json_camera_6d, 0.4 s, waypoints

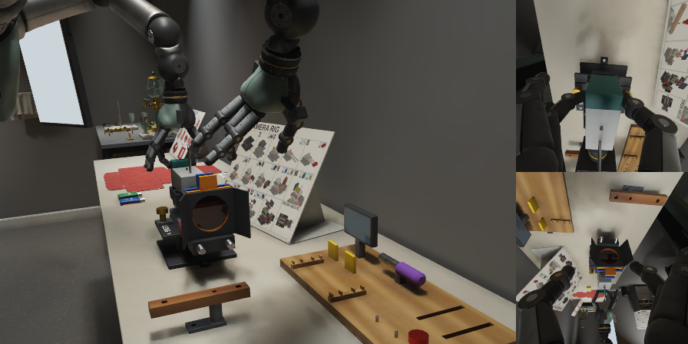R 1 -40 785, -20 79 59, -87 14 -48, 79, tips 0 -49 145, 23 101 131, 0 48 147, -23 102 129. L -197 -27 1185, 3 98 22, 94 -10 33, 42, tips 0 33 144, 23 -78 145, 0 -27 146, -23 -78 145. Base. Camera 406, -5 -98 -21
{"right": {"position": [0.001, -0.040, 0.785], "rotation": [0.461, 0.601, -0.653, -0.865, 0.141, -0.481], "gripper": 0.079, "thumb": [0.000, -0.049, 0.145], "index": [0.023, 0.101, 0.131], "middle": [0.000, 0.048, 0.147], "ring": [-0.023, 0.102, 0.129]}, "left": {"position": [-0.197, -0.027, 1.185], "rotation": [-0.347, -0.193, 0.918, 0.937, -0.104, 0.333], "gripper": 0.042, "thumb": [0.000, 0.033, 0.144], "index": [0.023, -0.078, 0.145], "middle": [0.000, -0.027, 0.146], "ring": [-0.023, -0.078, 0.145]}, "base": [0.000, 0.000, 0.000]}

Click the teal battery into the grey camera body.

{"right": {"position": [0.000, -0.039, 0.785], "rotation": [0.461, 0.601, -0.653, -0.865, 0.141, -0.481], "gripper": 0.080, "thumb": [0.000, -0.050, 0.145], "index": [0.023, 0.103, 0.129], "middle": [0.000, 0.048, 0.147], "ring": [-0.023, 0.102, 0.130]}, "left": {"position": [-0.193, -0.023, 1.179], "rotation": [-0.346, -0.168, 0.923, 0.937, -0.112, 0.331], "gripper": 0.028, "thumb": [0.000, -0.009, 0.124], "index": [0.023, -0.078, 0.145], "middle": [0.000, 0.032, 0.102], "ring": [-0.023, -0.078, 0.145]}, "base": [0.000, 0.000, 0.000]}
